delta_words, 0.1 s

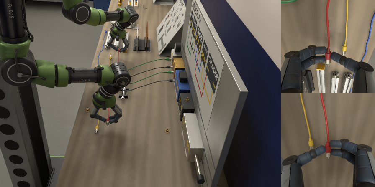R -95 783 889, 11 99 2, 99 -12 7, 8, tips 0 -13 129, 12 12 130, -12 12 130. L -87 768 1500, 6 100 -1, -99 6 9, 8, tips 0 13 129, 12 -11 130, -12 -12 130. Base. Camera 826, 3 58 81, 100 -5 0

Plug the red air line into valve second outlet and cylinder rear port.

R right 3 up 55 near 4 tipaway 2 ccw 6 tipright 9 close 8t500505498i500497499m500496498 L right 10 up 64 near 37 cw 8 tipright 5 close 8t500494497i500504498m500505498 B500500500
